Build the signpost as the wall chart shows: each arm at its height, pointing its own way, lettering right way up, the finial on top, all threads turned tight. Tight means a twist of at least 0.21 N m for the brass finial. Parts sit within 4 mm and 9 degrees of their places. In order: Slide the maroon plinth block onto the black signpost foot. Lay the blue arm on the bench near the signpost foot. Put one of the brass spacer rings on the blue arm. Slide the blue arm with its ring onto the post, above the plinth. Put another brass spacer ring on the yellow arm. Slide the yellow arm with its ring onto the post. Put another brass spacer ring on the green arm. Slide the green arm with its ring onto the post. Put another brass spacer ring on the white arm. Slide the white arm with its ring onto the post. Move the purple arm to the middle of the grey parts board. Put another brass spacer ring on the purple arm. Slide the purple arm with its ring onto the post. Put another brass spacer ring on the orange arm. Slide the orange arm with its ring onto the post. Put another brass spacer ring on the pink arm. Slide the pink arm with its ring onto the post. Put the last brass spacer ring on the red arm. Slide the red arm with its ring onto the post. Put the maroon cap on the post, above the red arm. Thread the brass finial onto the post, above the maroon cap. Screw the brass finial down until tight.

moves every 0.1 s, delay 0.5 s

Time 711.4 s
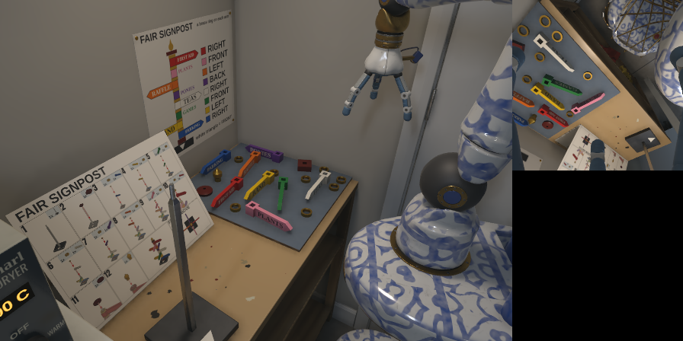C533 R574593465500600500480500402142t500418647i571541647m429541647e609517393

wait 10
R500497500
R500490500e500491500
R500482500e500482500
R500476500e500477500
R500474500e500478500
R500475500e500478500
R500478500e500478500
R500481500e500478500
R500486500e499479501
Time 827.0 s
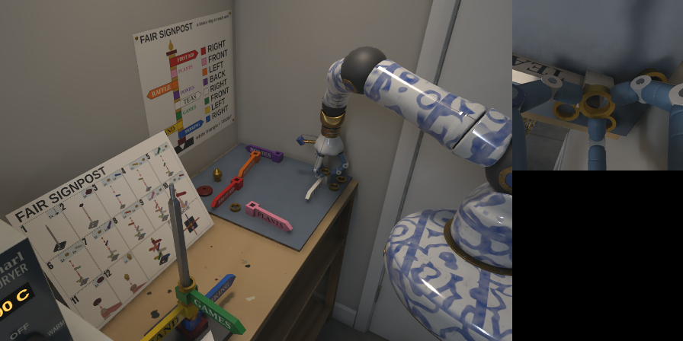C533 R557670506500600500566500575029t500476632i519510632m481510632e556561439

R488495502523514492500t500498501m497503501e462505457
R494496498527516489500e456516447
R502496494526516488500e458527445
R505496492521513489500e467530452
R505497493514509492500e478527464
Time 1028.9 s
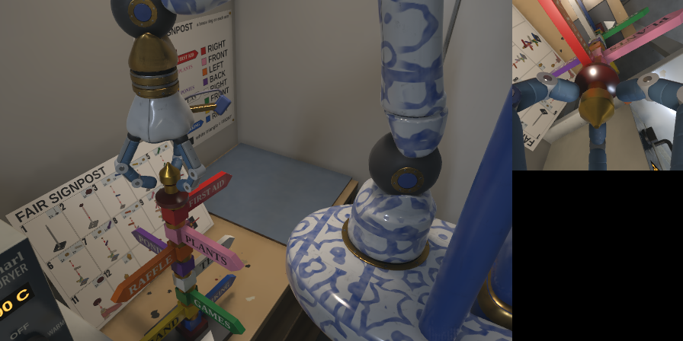C533 R467582365500600500510500400039t500473632i524513632m477513632e545498380

R500500500499468500500
hold
hold
Rt500502500i499500500m501500500
Rt500506500i496498500m504498500
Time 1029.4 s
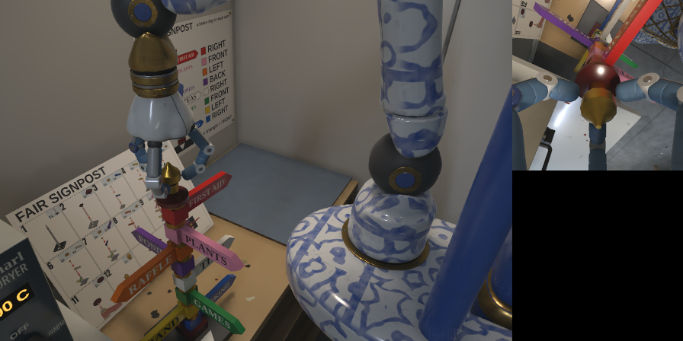C533 R468583365500600500589500454039t500473632i524513632m477513632e544498380

hold
Ri496498500m504497500
Rt500499500i500501500m504497500
Rt500500499i497498498m502499499
Rt500502498i494496497m504498497
hold
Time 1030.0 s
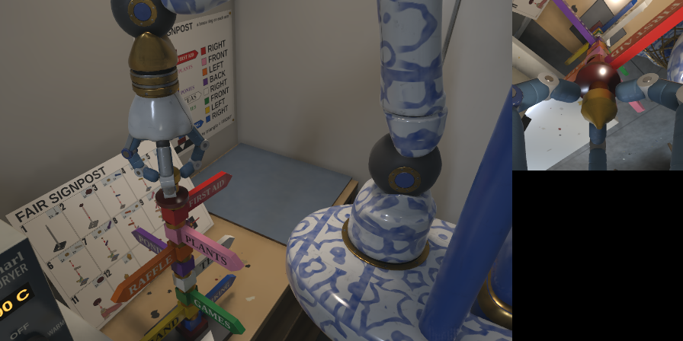C533 R468583365500600499596500471033t500476632i522513632m479513632e544498381

R500499500
R500499500500517500500t500503498i494497496m505497497
R500499500500542500500i493496496
R500499500501557500500
R500499500501561500500t500504498i491496495m506496496
R500499500500562500500t500505497m508496495
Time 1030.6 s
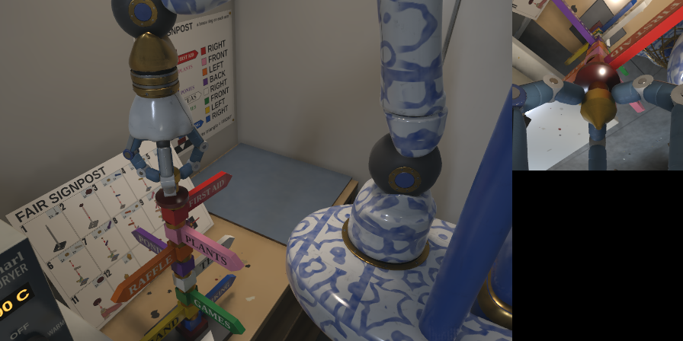C533 R468583365500600499596500470028t500478632i520511632m482510632e544498381

R500499500500562500500t500506497i490496494m508496495
R500499500500562500500
R501499500500562500500
R501499499500561500500
R501499499500561500500
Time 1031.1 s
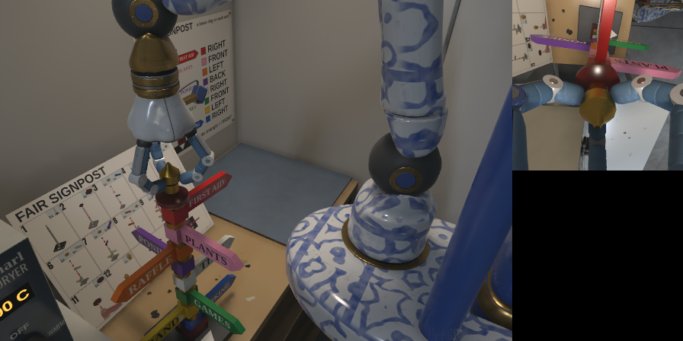C533 R468583365499600500543500410027t500478631i520510632m482510631e545498380

R501499499500562500500
R501499499500562500500
R501499499500562500500
R500499498500562500500
R500499498500561500500
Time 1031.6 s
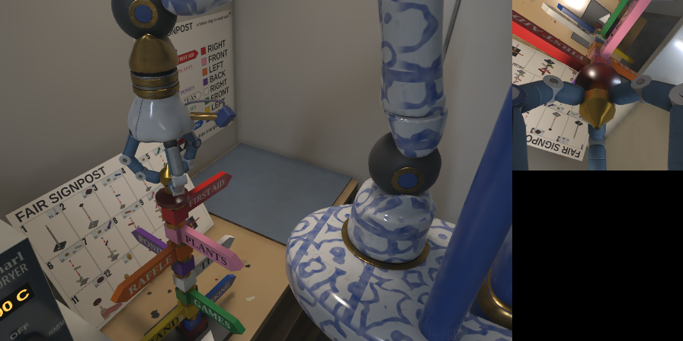C533 R467583365500600501437500422027t500478631i519510632m482509631e545498380

R500499498500561500500
R500499498500562500500
R500499498500562500500
R500499498500562501500
R499499498500561501500
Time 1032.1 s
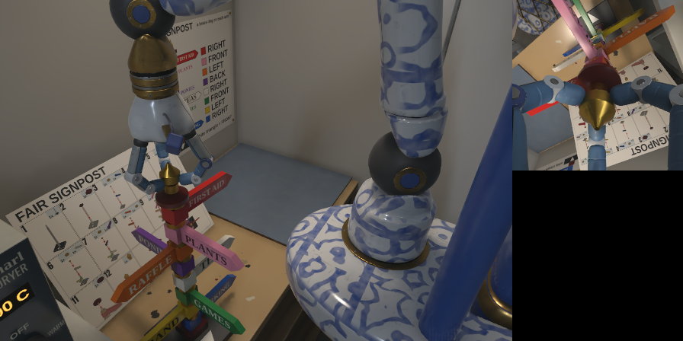C533 R468583365501600501403501523027t500478631i518511631m482510631e544499379

R499499498500561500500
R499499499500562500500m509494495
R499499499500562500500
R499499499500561500500
R499499499500544500500
